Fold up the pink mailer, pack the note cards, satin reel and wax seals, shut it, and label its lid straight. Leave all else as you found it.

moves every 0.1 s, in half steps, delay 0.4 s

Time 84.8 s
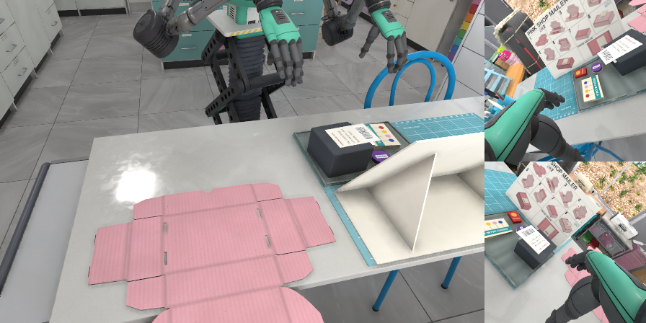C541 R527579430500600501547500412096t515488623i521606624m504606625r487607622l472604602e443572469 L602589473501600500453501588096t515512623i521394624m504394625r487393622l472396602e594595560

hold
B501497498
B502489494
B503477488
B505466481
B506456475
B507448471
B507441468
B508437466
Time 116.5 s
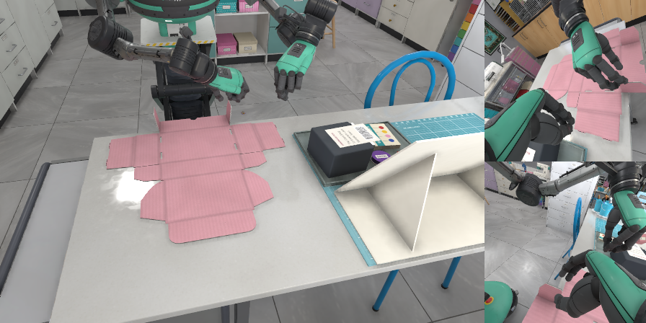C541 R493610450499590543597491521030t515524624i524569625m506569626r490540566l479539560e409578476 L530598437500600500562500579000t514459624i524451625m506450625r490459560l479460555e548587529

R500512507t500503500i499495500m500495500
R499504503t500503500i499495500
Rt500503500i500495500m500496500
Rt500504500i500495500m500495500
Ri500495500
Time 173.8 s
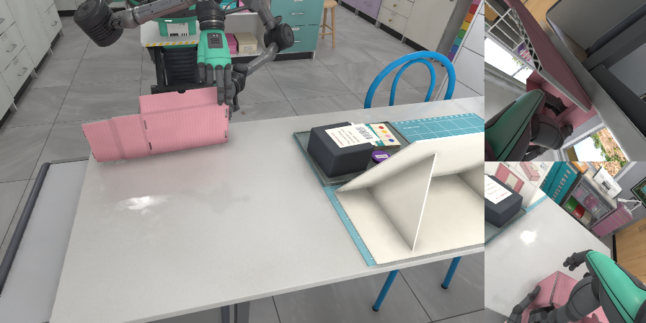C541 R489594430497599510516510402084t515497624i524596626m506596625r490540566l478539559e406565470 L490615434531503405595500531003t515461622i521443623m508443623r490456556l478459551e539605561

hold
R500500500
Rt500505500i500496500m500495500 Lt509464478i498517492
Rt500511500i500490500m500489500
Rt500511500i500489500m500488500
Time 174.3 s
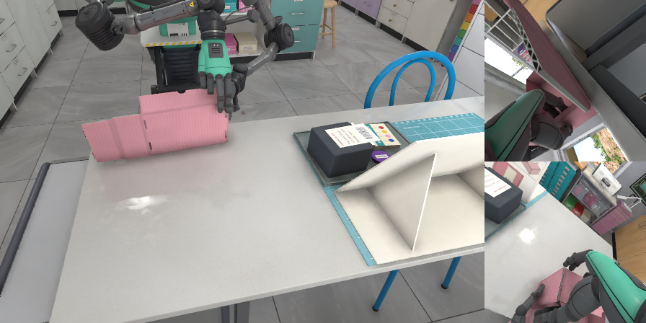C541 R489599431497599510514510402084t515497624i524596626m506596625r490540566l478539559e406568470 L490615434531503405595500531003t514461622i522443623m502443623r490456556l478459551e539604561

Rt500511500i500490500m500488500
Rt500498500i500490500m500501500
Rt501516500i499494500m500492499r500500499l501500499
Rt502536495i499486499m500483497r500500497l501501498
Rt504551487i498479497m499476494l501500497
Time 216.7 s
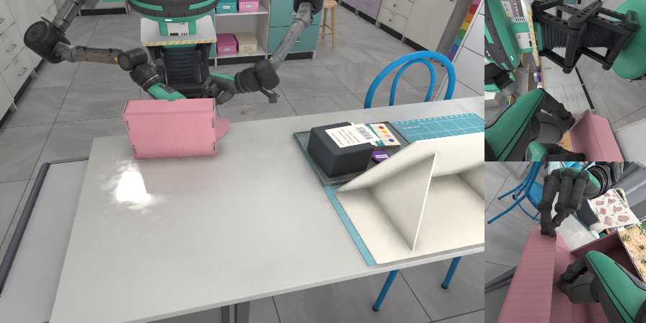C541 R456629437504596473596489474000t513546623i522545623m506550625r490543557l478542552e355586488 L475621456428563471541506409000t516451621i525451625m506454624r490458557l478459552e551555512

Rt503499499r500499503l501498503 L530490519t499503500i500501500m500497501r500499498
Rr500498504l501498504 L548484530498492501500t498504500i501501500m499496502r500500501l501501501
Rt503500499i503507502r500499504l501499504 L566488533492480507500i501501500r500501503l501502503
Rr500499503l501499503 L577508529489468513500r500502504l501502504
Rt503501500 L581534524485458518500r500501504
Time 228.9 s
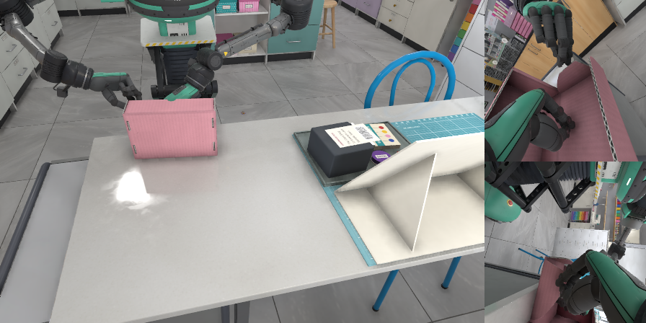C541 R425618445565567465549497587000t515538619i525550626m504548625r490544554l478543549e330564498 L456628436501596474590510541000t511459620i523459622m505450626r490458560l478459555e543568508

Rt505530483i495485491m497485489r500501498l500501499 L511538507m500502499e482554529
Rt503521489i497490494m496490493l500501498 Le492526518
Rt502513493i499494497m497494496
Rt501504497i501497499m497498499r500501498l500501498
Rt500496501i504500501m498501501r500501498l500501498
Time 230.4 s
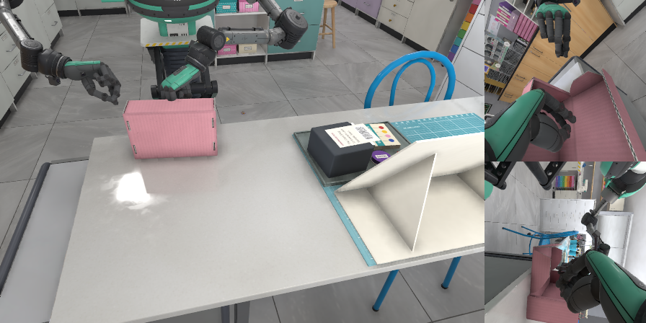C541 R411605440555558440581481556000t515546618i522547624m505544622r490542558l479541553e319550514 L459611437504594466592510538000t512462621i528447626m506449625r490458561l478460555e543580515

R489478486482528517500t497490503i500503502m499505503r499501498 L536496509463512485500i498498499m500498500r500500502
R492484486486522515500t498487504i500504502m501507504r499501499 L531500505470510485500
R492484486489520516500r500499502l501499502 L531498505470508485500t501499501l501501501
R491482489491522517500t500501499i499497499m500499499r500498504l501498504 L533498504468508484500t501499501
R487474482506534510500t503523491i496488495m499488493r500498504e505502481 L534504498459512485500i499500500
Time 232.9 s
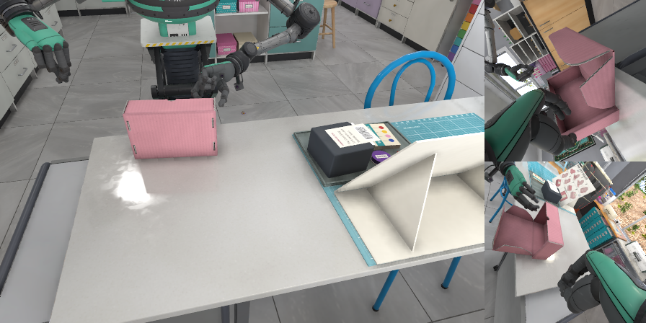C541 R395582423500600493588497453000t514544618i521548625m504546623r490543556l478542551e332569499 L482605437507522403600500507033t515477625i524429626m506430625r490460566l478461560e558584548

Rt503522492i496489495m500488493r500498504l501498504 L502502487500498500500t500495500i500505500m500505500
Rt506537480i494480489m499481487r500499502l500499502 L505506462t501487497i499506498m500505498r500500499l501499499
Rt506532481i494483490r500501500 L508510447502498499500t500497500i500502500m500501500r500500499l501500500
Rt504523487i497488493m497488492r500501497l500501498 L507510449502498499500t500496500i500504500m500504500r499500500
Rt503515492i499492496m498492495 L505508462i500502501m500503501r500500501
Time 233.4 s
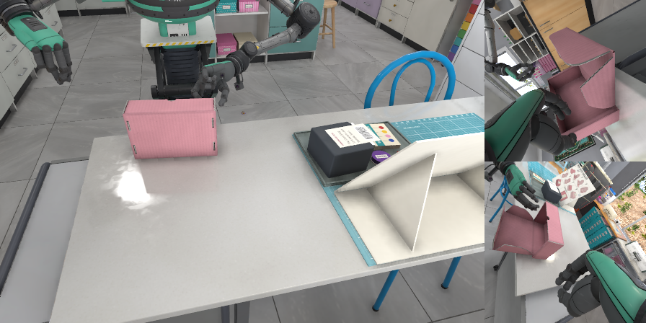C541 R395583423500600493588497453000t514539620i524547625m505547624r490542558l479541552e332569499 L482605436507522403600500507031t515476625i524430626m506431625r490460566l478461560e557585548

Rt501508496i500496499m498496498r499501498l500501498 L503504477t500497500i500505500
Rt500499499i501499500m497500500r499501498l500501498 L501502490t500496500i500505500m500504500
Rt499491502i500504502m497504502r500501498 Lt500496500i500505500m500504500
Rt499489503i501505502m500504503r500500499 L500500500t500496500i500505500m500504500
Rr500499502l501499502 Lt500496500i500505500m500504500
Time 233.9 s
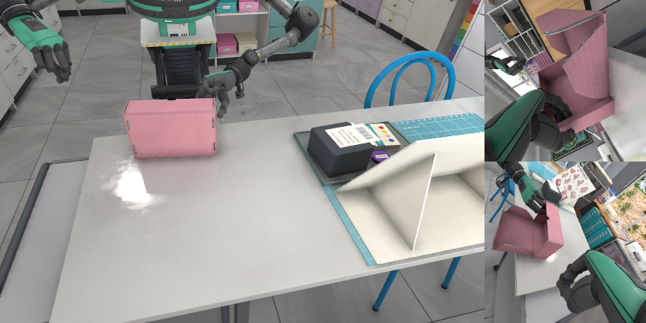C541 R395583423500600493588497453000t515543619i524546624m507547623r490543556l478542551e332569499 L484607425509522403600500509017t515469624i523437625m506437625r490460566l479461560e555584539

Rt502512496i498493497m500494497r500498504l501498504 Lt500495500i500505500m500504500
Rt505531486i495483492m499484490 Lt500501500i500501500m500505500
Rt506538479i493480488m499481486r500500501l500500501 L500498500503498501500t501488496i499507498m500505498r500500499
Rt505527485i496484491m498487490r500501498l500501498 L501494497505496501500t504470486i497515493m499512493r500500497l500500498
Rt503519490i500487494m497491494 L501488495518492503500t506456474i495522489m499518488
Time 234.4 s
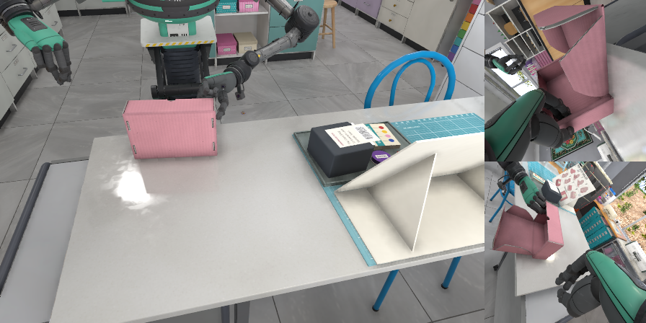C541 R395583423500600493588497453000t514535621i525550626m505550625r490542556l478541551e332569499 L484607425509522403600500509008t515465625i524443626m506442625r490460567l479461560e555584539

Rt501511494i500492497m498495497r500501498l500501498 L503478489532486507500t507456473i495522488m499519488r500500497l501500497
Rt500503498i500497499m497499500r500501498l500501498 L506474483545478508500r500500497
Rt498495501i501501501m498503502r500501498 L513476478556474511500m499520488r500500497l501499497
Rt498487503i500505502m501506503l500501499 L516482476563474516500t507458474i495523488r500500497
Rr500500501l501499501 L521490476563472521500r500500497l500500498
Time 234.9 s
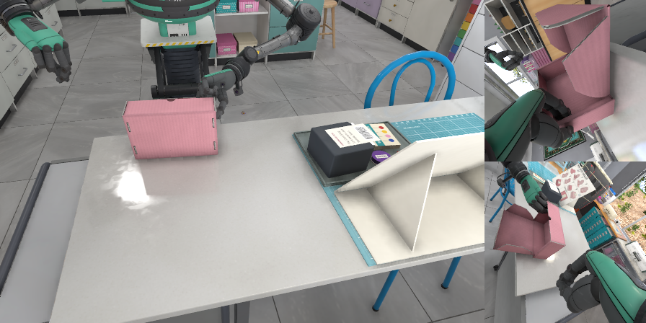C541 R395583423500600493588497453000t516543619i522548625m507546623r490543556l478542551e332569499 L484606424512531406599500513003t515463624i524445625m505444624r490460564l479461558e556582537

Rt500500501i499498499m500499499r500499504l501498503 L524498479560470523500r500500497l500500498
Rt503522492i496487494m500488493r500498504l501498504 L527504482556470525500
Rt506537481i494480489m498481487l501499502 L526508489550464526500e482484469
Rt505533481i495483490m498484489r499500499l500501500 L523512503541456527500r499499498l500499499
Rt504523487i497488493m497488492r500501497l500501498 L516512516531446526500
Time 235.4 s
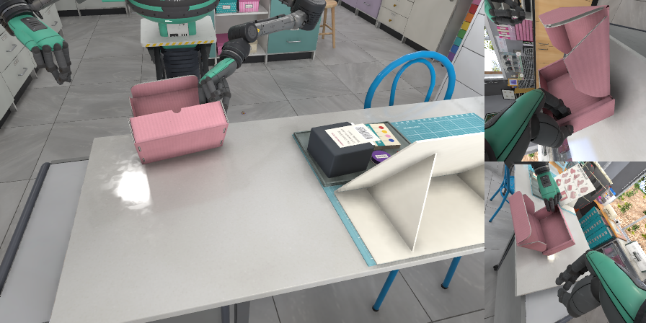C541 R395583423499600493588497453003t514533621i525552626m505551625r490543555l478542550e332569499 L489604419524575438593500537003t515462624i524444625m507444625r491460560l479461554e555569522

Rt502516492i498492496m498492495 L511514526525440522500
Rt501508496i501495498m497496498r500501498l500501498 L508512530519436521500i494522489r500499499l500499499
Rt500500499i503498500m497500501r499501498l500501498 L508516533515436521500
Rt499491502i501503502m498504503r499501498 L505518532512436523500
Rt499488503i501505502m501505503r500501500l501500500 L505518532511436526500r500498499
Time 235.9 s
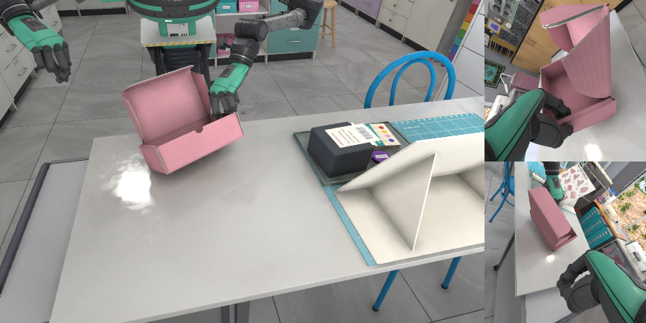C541 R395583423500600493588497453000t515543619i521548624m507546623r490543556l478542551e332569499 L495608422517597484567501574003t515462624i524445625m507444625r490459557l479459552e551566516

Rr500499502l501499502 L502520531507436528500e510514524
Rt501511496i498493497m500494496r500498504l501498504 L499522531503436528500
Rt504531486i495483492m499485490 L498526529500436528500
Rt506538480i493480489m499481487r500500501l500500501 L497530530498436529500
Rt505527485i497484491m498487491r500501498l500501498 L497524523499450522500
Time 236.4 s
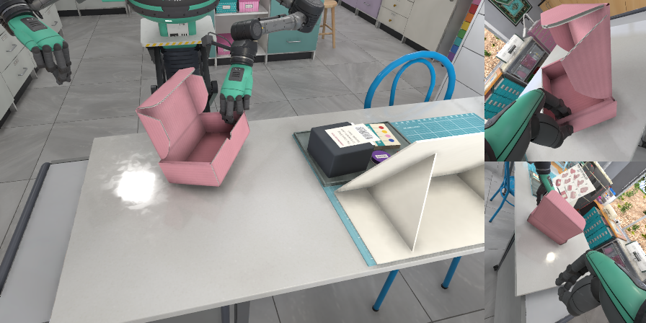C541 R395583423500600493588497453001t514534621i525551626m504550626r490544555l478542550e332569499 L496612430501600499521501598003t515462624i525445625m507443625r490458556l478459551e553570520

Rt503520490i502487494m497491494 L497512511499474510500
Rt501511494i500492497m497495497r500501498l500501498 L498502501499492503500
Rt500503498i503496499m497499500r500501498l500501498 L500500500
Rt500496501i506501501m498502502r500501498
Rt499488503i503504502m502506504r500501498l500501499 Lt504477490i496512495m498511494
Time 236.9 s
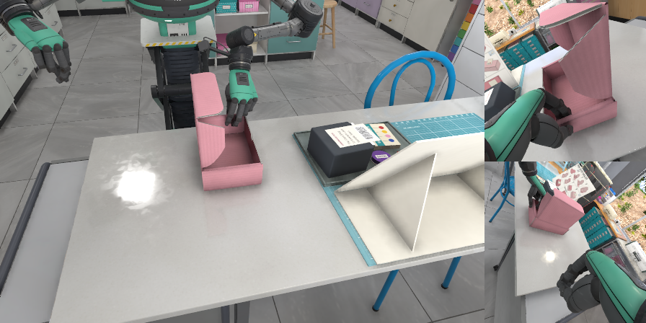C541 R395583423500600493588497453000t515543619i521548624m507546623r490543557l478541551e332569499 L494618436479598493470500595003t515462624i525445625m507443625r490457556l478459551e555576527

Rr500500501l501499502 Lt499500500i500501500m500501500
Rt501500500i499498499m500499499r500498504l501498504 Lt500501500i500499500m500499500
Rt503522491i496489494m500488492 Lt500501500i501499500m501499500
Rt506537481i494482490m498481487r500499502 Lt500501499i500498499m500498499
Rt505533481i495484490m498484488r500501499l500501500 Lt500501499i500497499m500498499
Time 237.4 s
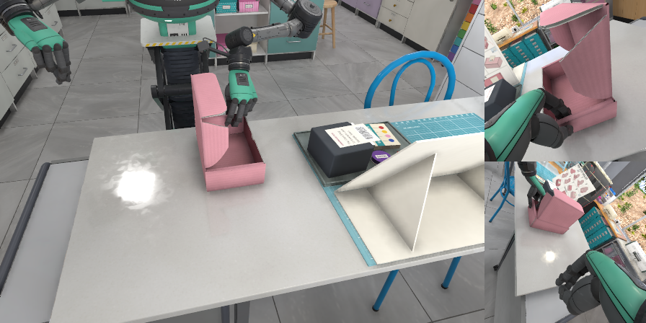C541 R395583423500600493588497453000t514536620i524551626m505549626r490544554l477543549e332569499 L494619436479597493469500595004t515462624i524445625m506443625r490457556l478459551e554577528

Rt503523487i497488493m497489492r500501497l500501498 Lt501508500i500491500m500491500r500501504l500501501
Rt502515492i498492496m498492495 Li499491500l501502505
Rt500507496i500496498m497497498r500501498l500501498 Li499494501m500495501r500502507
Rt499499499i501499500m497500500r500501498l500501498 Lt500502500l500501503
Rt498491502i501504502m498504502r499501498 Lm499501500r500499503l500500502
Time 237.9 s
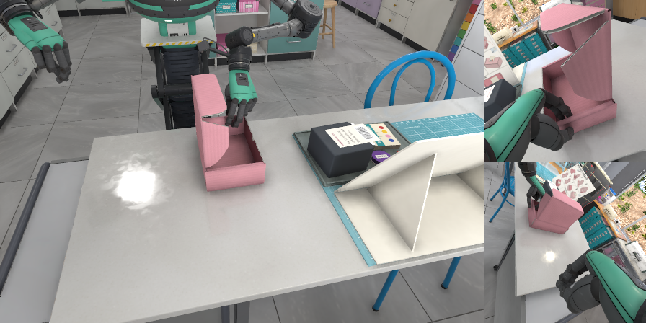C541 R395583423500600493588497453000t515543619i523546624m506546623r490543557l478541553e332569499 L494619436479597493469500595011t514466623i525441625m507440625r490457556l478459551e554577528

Rt498488503i501505502m501505503r499500500l501500500 Lr500500502l500500502
Rt499491503r500499503l501499502 L500498500r500500502
Rt501511496i498493497m500494497r500498504l501498504 L500494500r500501502l500500502
Rt504531486i495484492m499485490 L501484502501502502500
Rt506537480i493480489m499481487r500500501l501500501 L503468505502504503500r500501501l500500502
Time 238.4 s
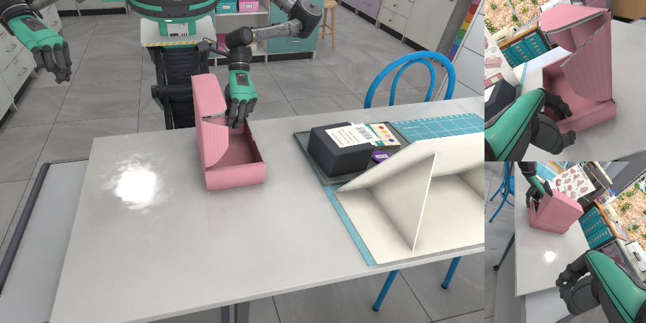C541 R395583423500600493588497453000t514539619i524550625m504548624r490544554l478543549e332569499 L494619436479597493469500595025t515473624i524434626m506433626r490459563l478461556e554577528

Rt505527486i497485492m498486491r500501498l500501498 L511454514507508512500
Rt503519490i501488494m498490494 L521442527514514524500
Rt501511495i500493497m498494497r500501498 L521450527514516524500
Rt500503498i502496499m497498499r500501498l500501498 L512472516508510514500
Rt500495501i505500501m499502501r500501498
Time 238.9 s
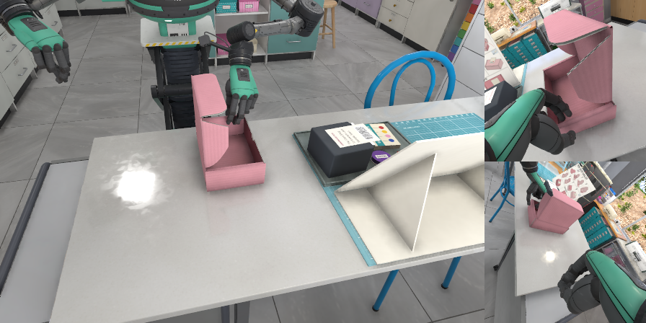C541 R395583423500600493588497453000t515543618i521547624m506546623r490542558l478541552e332569499 L495613438475597496472497596025t515473624i524434626m506434625r490460566l478461560e556574529

Rt499488503i502504502m501505503r500501498
Rr500500501l501499501
Rt499493502i500502500m501502501r500499503l501499503 L500498500t504498501i500496500m500499500
Rt501499502i500499500r500498504l501498504 Lt527486498i502475500m501488503r500500505l501500501
Rt501501501m501499499r500498504 Lt546467486i502453494m500455502r498491535l500500516
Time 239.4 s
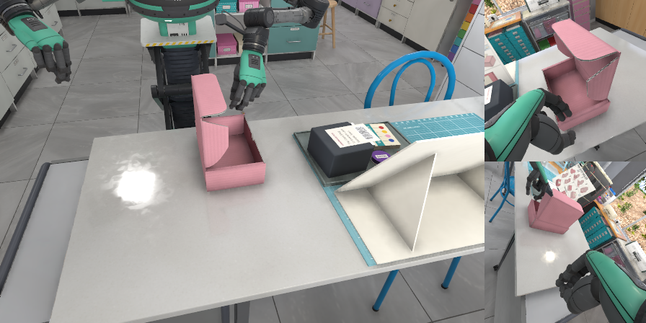C541 R395583423500600493588497453000t515541619i524549625m504547624r490544554l478543550e332569499 L497606442465593505480488597025t515473624i524434626m506434625r490460566l478461560e560570533

Rt501502501i500499500l501499502 Lt546450469i502436477m499436493r494448554l492478540
Ri499498499 Lt522443457i500453477m498431475r492404531l482436537
Rm500499500r500500501l500500501 Lt495452461i500474481r495411501l478419508
Rl500500501 Lt491473477i500491492r498445477l487440486
Rt501501501 Lt496491492i500503503m499496496l497480488
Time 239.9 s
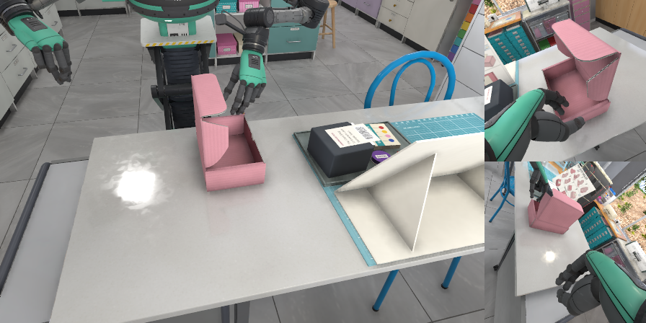C541 R395583423500600493588497453002t514533622i525551626m505550625r490541559l478540553e332569499 L497606442465593505480488597037t552453618i526399624m507405630r490459588l479462570e560570532

Lt499504505i498544518m499519513r500503502l501496496
Rt501502501i500499500 Lt497518517i495587501m500576518r503553521l502517511
Rm501499499 Lt486527523i495586463m501606482r506596497l512560509
Lt475530520i497550446m501585447r507591455l518580478
Lt478519511i499514462r500550441l515559454
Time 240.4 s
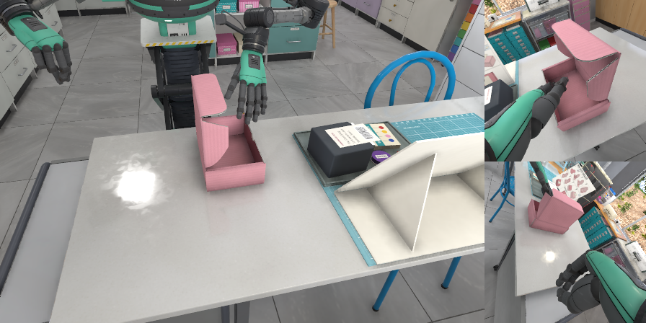C541 R395583423500600493588497453000t515534623i524549625m506549625r490541560l478540555e332569499 L497606442465593505480488597027t562399575i526364605m504350605r483358600l459382590e560570532

Lt487509504i499501488r500511462
Lt497504501i500500495m500500493r501499486l503500481
Lt499502501m500499494
Rt502516493i497493496m499493496r500500501 L491512496l500500498
Rt504532484i495485492m498486491r500500499 L476532491t499501500i500500499r500500499e489512486
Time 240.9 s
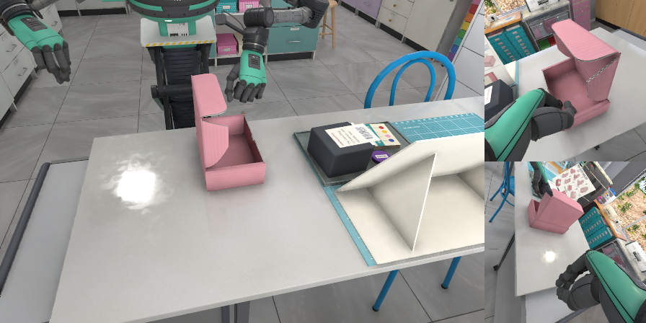C541 R395583423500600493588497453000t515536624i524548625m507548624r490541560l478540555e332569499 L497606442465593505480488597000t535432602i521459567m505461570r489463564l478463560e560570532

Rt506538477i494481489m497483488r500501498l500501498 L467546487
Rt504530484i496484492m498487492 L470546488500498500500
Rt503520489i497489494m499492495r500501497 L479544492
Rt501512494i498493497m499496498l500501498 L488540495
Rt500504497i500497498m499500500r499501498 L495534499
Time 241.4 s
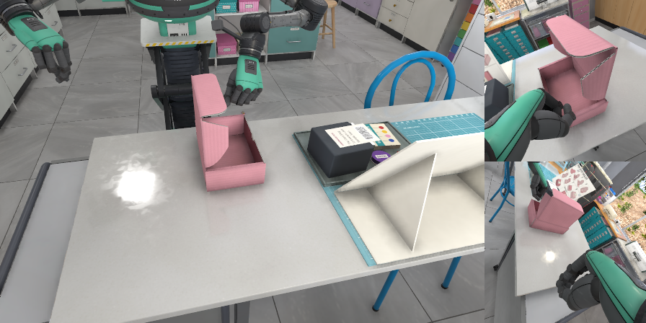C541 R395583423500600493588497453000t515542621i523547624m506545622r490542560l478540554e332569499 L493612440465593505480487597000t535435602i521458564m505460564r490463559l478463555e558573530

Rt499496501i501501501m500504502r499501498l500501498 L498534501
Rt499494501i501503501m501505502 L498538504
Rr500500501l501499501 Lr501499501
Ri500500499m500502501r500499503l501499502
Rt501514495i498494497m499493496r500498504l501498503 Lt498501502
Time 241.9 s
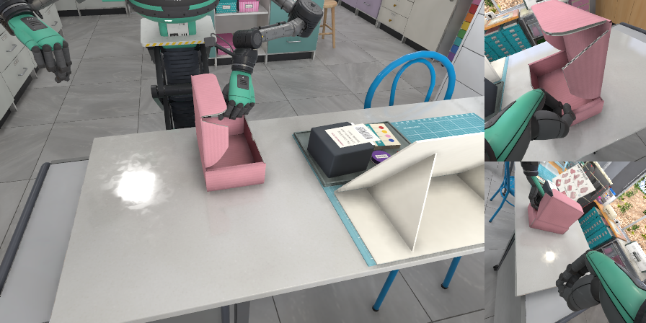C541 R395582423500600493588497453000t515541621i524548624m504546623r490543557l478542551e332569499 L490619438465594503479489597000t535434601i521458564m505460564r490463558l478463555e555576528

Rt504531485i496487493m498485491r500499502l501499502 L498532508r500500503
Rt506538478i495484490m499482488r500500499l501500500 L498534508t498502503
Rt505528484i497488492m499487492r500501497l500501498 L498538508
Rt503518491i498490495m498491495 Lr500500504
Rt502509495i500494497m498495497r500501497l500501498 Lt497502504
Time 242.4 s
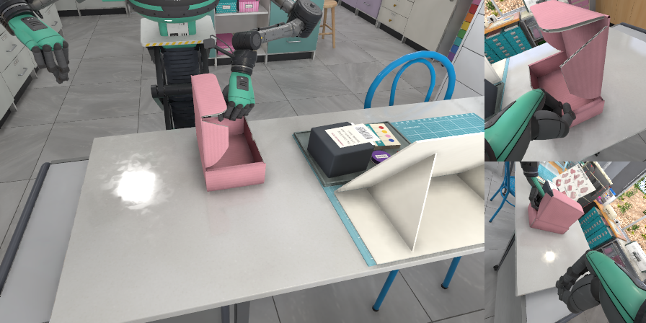C541 R395583424500600493588497453000t514540621i522545624m505546623r490541559l479540554e332569499 L490620438466594502479490597000t535434600i521458564m505460564r491462557l478463555e555577528

Rt500501499i500498500m498499500l500501498
Rt499493502i499504502m498503502r500501498 Lt497503504r499499504
Rt499491503i500504502m501505503 L498540508
Rt500493502r500500502l501499502 L498524508t497503505r499499504
Rt501503499i499497499m500498499r500499504l501499503 L498496508t496504505
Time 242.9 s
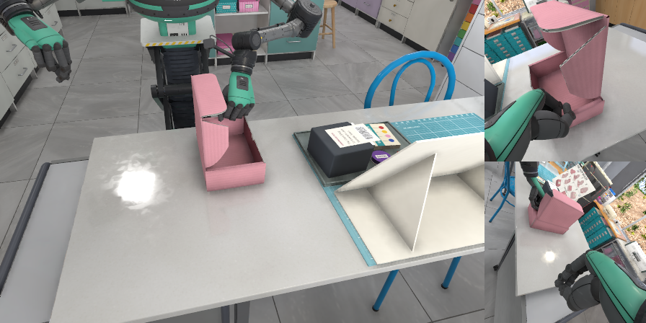C541 R395582424500600493588497453000t515543620i525547624m504546623r490543556l478542551e332569499 L490620438466594502479491597000t535433600i521458564m505460564r491463557l478463555e555577528

Rt503523490i496488494m500488492l501499503 L499466505r500499504
Rt506537479i494481489m498481487 L500438500t497504504r500500501e509474492
Rt505531482i495484491r500501498l500501499 L500440500t500499499r500500499
Rt503521489i496489494m497490494l500501498 L499470503t502498497r500501497
Rt501513493i499492496m497494497 Lt502497497r500500498
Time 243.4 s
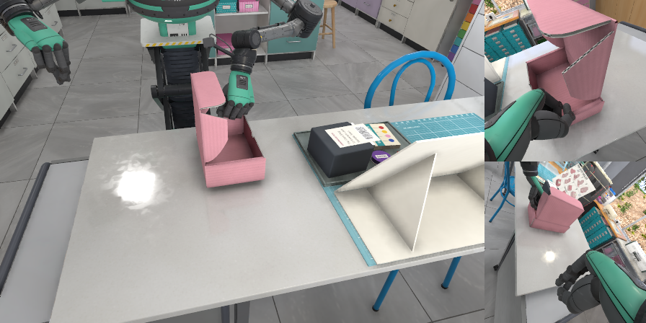C541 R395583423500600493588497453000t515538621i524548625m505549625r490542558l478541552e331569499 L490619439466594504479488597000t534436603i521458564m505460564r490462561l478463555e555577528

Rt500505497i502495498m497499500r500501498l500501498 L500500500
Rt500496500i504498500m499503502r499501498 Lr500500499
Rt499488503i501503502m502506503r499501498l500501498 B502501500
Rr500499500l500499501 B507505500
Rt499493502r500498503l501498503 B514509500
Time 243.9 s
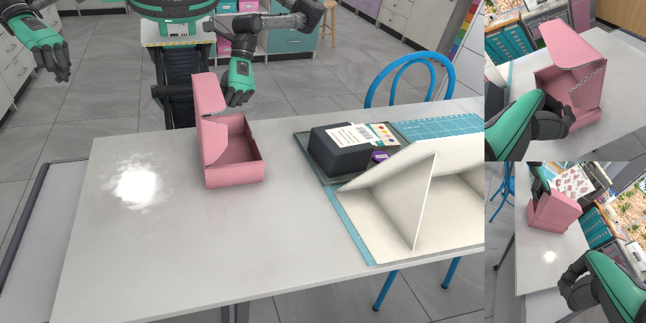C541 R395582423500600493588497453000t515545619i522549625m504545622r490543557l478542551e331569499 L490609439465593504479487597000t534436603i521458564m505460564r490462559l478463555e556573527

Rt502514495i498492496m499493496r500498504l501498504 B521514500
Rt504531485i495485492m499485490 B527518500
Rt506537479i494482489m499481487r500501500l501500500 B532522500
Rt504526486i496488492m499488492r500501497l500501498 L502500499 B536524500
Rt502516492i499490495m498492495 B537525500
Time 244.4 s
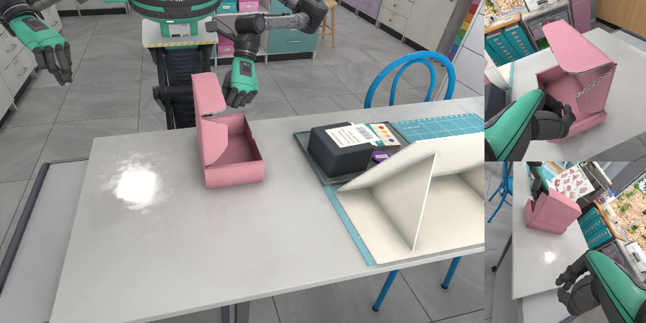C541 R399582419500600493588497453000t514537621i524548625m504549625r490542558l478541552e336569495 L494609434465593504479488597000t534436603i521458564m505460564r490462559l478463555e560573522

Rt501508496i500495498m498496498r500501498l500501498 B537524500
Rt499500499i500499500m497500500r500501498l500501498 B535523500
Rt498492502i499505502m497504503r500501498 B532521500
Rt499489503i500504502m500505503r500501499 B527518500
Rr500499502l501499502 B521514500
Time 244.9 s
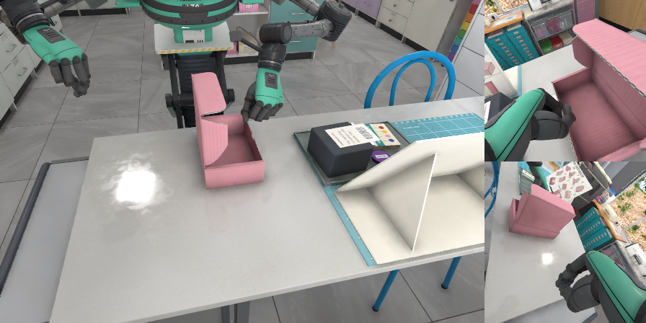C541 R413583405500600493588497453000t516544619i526546623m507546623r490543556l478542551e348569482 L509610420464593505479487597000t534436603i521458564m505460564r490462559l478463555e573573510

Rt500503500i499497499m500498499r500498504l501498504 B513509500
Rt503523491i496487494m500488493r500498504 B506504500
Rt506537480i493480489m499481487r500500502
Rt506533480m499484488r500501499l500501499
Rt503521488i495489494m500490493r500501497l500501498
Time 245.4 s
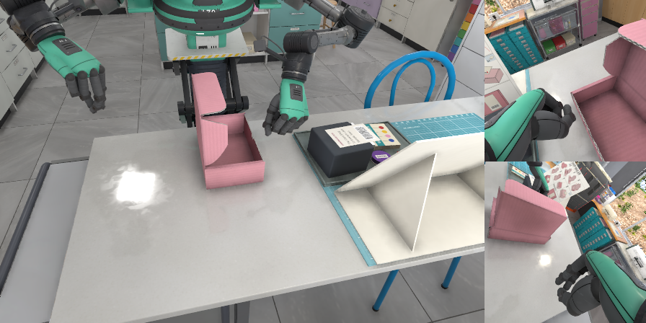C541 R426583392499600493588498453001t514535621i525550626m505551626r490542557l478541551e363569468 L521610407464593505479487597000t534436603i521458564m505460564r490462559l478463555e587573496

Rt501512493i497491496m499494496
Rt500504497i499494498m498498500r500501498l500501498
Rt498497500i501497500m498502502r500501498l500501498
Rt497489503i500503501m498506504r500501498
Rt497487503i501504501m500507504r499500499
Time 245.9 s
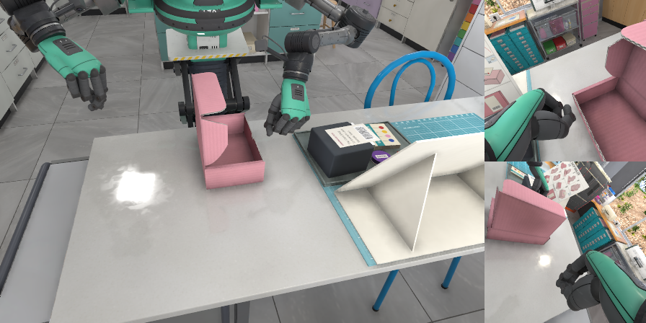C541 R426583392500600493588497453000t516547618i523549625m506544622r490543556l478542551e363569468 L521609407465593505479487597000t534436603i521458564m505460564r490462559l478463555e587573496

Rr500499502l501499502
Rt499494502i501503501r500498504l501498503
Rt502515496i498495498m500493496r500498504l501498504 L479500484492500498500
Rt505532486i495486493m499484490r500499502 L443502455476500495500
Rt507538479i494482489m499481486r500501500l500501500 L419508434468502493500
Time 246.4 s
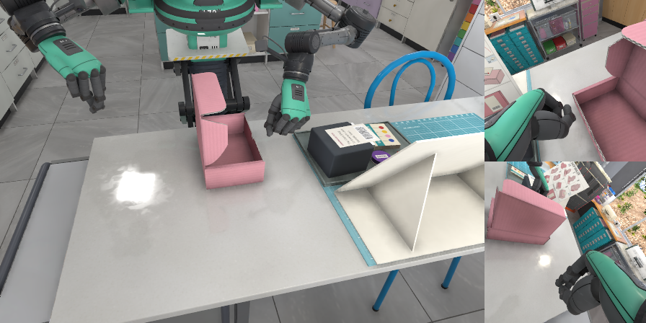C541 R426583392500600493588497453000t513535620i524548625m504550626r490543555l478542550e363569468 L521609408465593505479487597000t534436603i521458564m505460564r490462559l478463555e587573496

Rt505529483i496486491m498486489r500501498l500501498 L418514432466500494500
Rt504521488i499490494m497490493r500501497 L431522446471500494500
Rt502513493i500494497m497493496l500501498 L450532462479500496500
Rt501504497i503497499m496497499r500501498l500501498 L472542480487500498500t500499499e474520492
Rt501496501i506501501m498501501r500501498l500501498 L490546492493500500500
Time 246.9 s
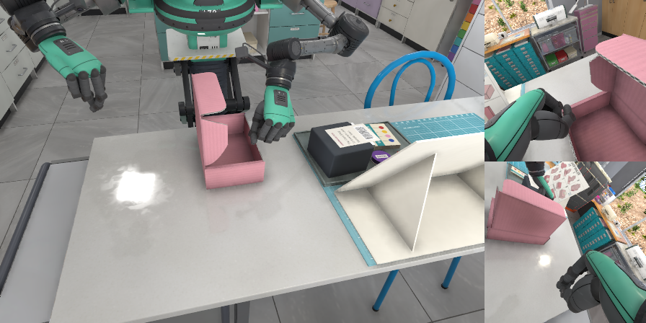C541 R426583392499600493588497453000t514544619i522546624m507547623r490542558l478541553e363569468 L507611395468594487480507598000t534436603i521458564m505460564r490462559l478463555e578579487

Rt500489503i503505502m502505503 L499542498
Ri501505502r499500501l501500501 L500540500
Rt500501500i499499500m501499499r500499503l501499503 L501540502
Rt503522492i496488495m500488493r500499504l501498504 L501542502
Rt506536481i493480489m499481487r500499502l501499502 L501540502r501500500
